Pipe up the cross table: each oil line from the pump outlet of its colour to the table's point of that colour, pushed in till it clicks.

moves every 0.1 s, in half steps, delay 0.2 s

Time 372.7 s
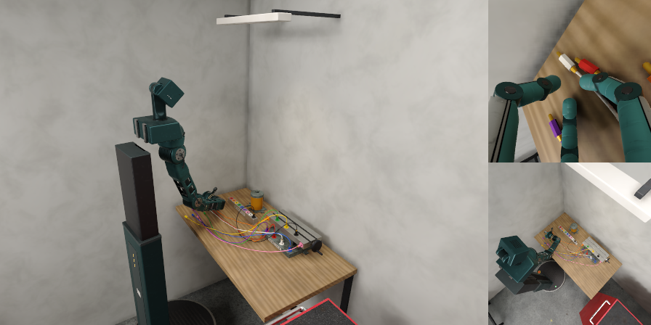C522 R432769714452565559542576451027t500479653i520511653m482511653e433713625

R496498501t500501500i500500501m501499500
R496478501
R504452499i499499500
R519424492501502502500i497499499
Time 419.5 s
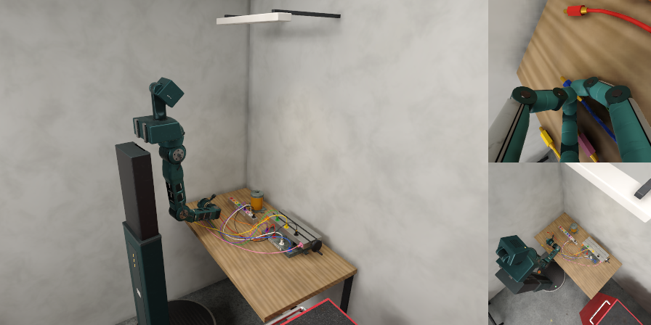C522 R432769691459564565537577447000t500501644i509505650m490506650e418718603

Rt500498500i502501501m499501501
Rt500497500i503502501m497501501
Rt500497500i504502501m497502501
Rt500497499m497502500
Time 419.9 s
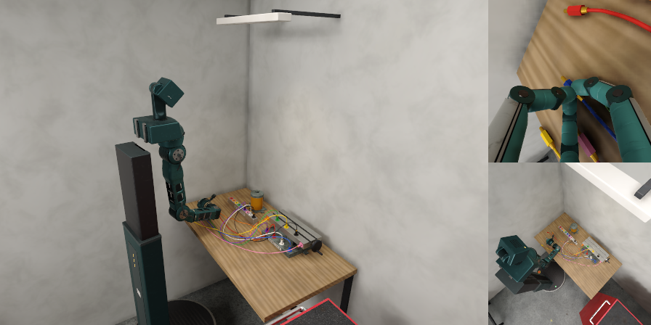C522 R432768691459564565537577447001t500498644i511506651m489506651e418718603

Rt500497500i504502500m497502500
Ri504502500m499501499
hold
R499506498498500501500
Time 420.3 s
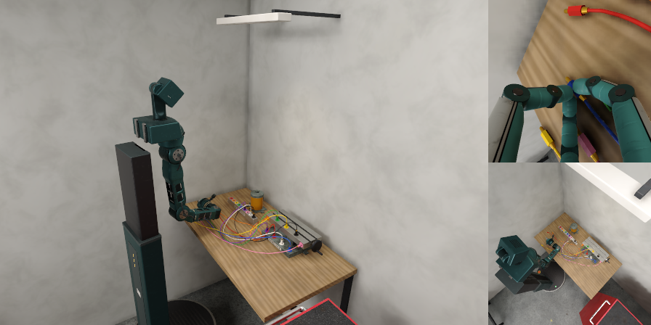C522 R432768691459564565537577447007t500495644i512507651m486508651e418718603

R498510497497500502500
R496508495497500505500t500501501m501500500
hold
R499504498
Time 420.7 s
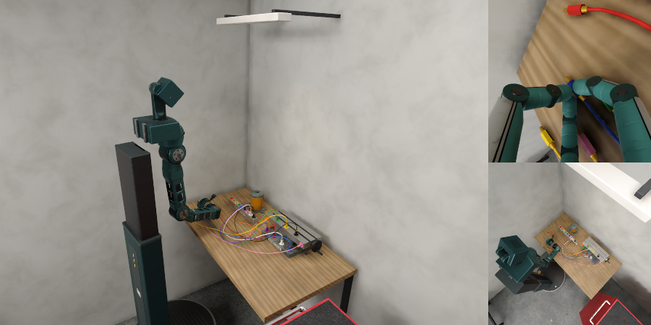C522 R432769691459564564536577447006t500495644i511506649m486508650e419718603

R499500498498500501500i505503502
R499498498
Ri505503502
hold
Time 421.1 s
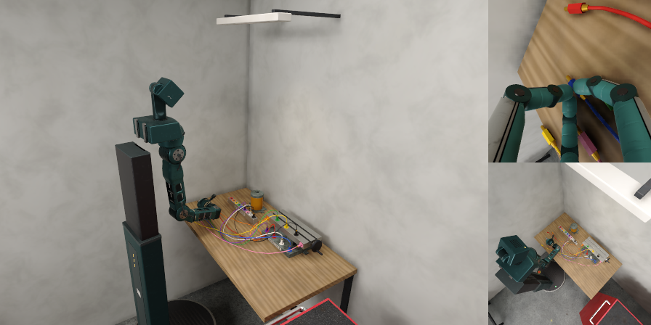C522 R432768691458565564536576447007t500495645i513508650m487508650e418718603

hold
Ri502501501
hold
R500496497i501501501
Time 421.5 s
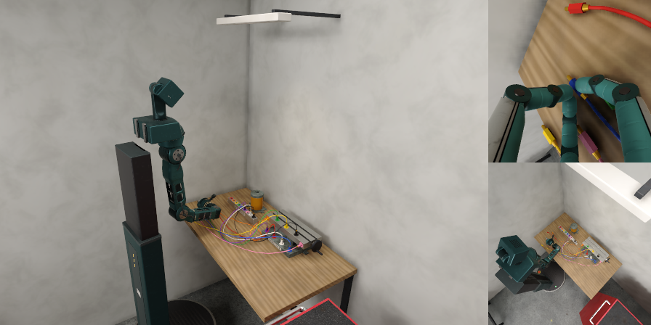C522 R432768691458564564536576446008t500495645i515509651m487508650e418718603

R502472493
R505448484i500500501
R514438456t500493504m498501501
R525440428t500489505i501500500m497502501
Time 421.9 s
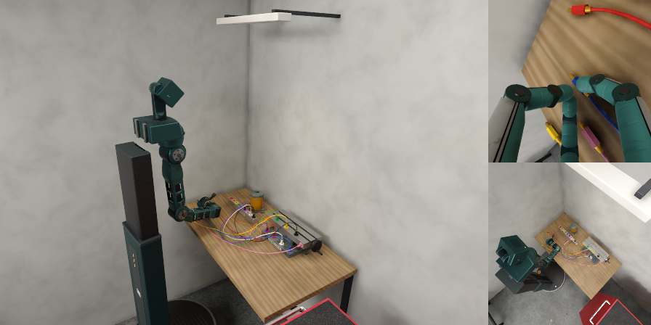C522 R432763689458565564536576446009t500495645i516509652m487508650e416718601

R530450408t500489506m497502502
R526468406t500492503
R515504422t500495502
R504536444
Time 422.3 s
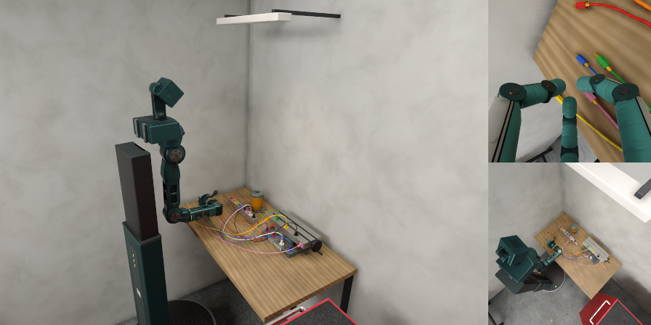C522 R438752672459564564536577446020t500484651i516509652m484509652e409718597

R494546477
R491540502
R496524508
R500508503
